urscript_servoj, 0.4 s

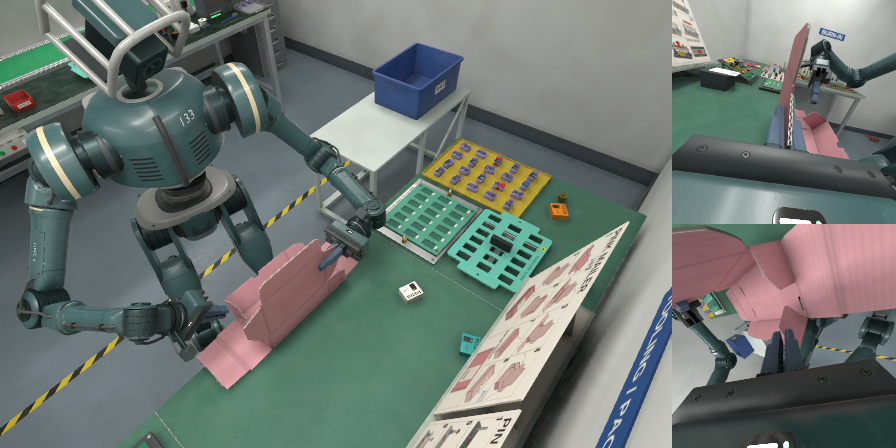R joints 32 34 -39 105 85 -83 42, 395 -66 905, -16 67 -72, 1 -73 -68, 5. L joints 5 35 -4 93 123 -69 -85, 445 186 951, 27 -96 0, -96 -27 0, 2. Torso joints 420. Base. Camera 991 -72 1755, -58 33 -74, 55 84 -6
servoj([0.5644, 0.5936, -0.6823, 1.8277, 1.4773, -1.4557, 0.7302]) # right
rq_move(244) # right
servoj([0.0809, 0.6041, -0.0766, 1.6280, 2.1492, -1.2063, -1.4757]) # left
rq_move(249) # left
set_torso([0.420])
set_base([0.000, 0.000, 0.0000])

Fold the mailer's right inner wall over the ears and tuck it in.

servoj([0.3523, 0.7414, -0.5209, 1.8651, 1.5846, -1.3157, 0.9260]) # right
rq_move(120) # right
servoj([0.0775, 0.6006, -0.0841, 1.6101, 2.1450, -1.2115, -1.4751]) # left
rq_move(255) # left
set_base([0.000, 0.000, -0.0003])
